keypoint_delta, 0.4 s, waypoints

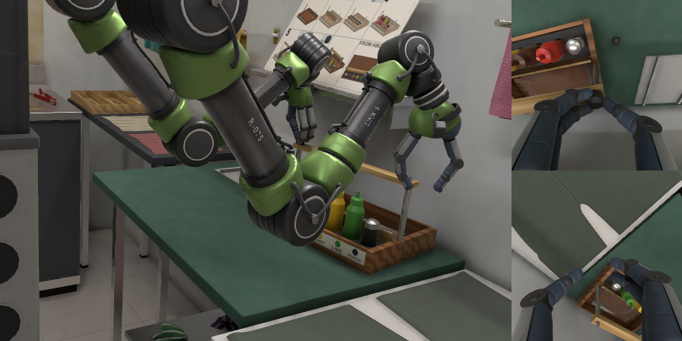R 339 286 990, 0 100 0, -99 0 10, 39, tips 0 -29 146, 12 28 147, -12 28 146. L 147 317 1407, 18 98 12, -43 -3 90, 10, tips 0 15 145, 12 -14 145, -12 -11 145. Base. Camera 532, 3 28 96, 100 -10 0

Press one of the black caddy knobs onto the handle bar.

R501500501495501500503501499t500501500i500500500m500499500 L501512500503501490494500509t500479490i500517494m500515494 B500500500
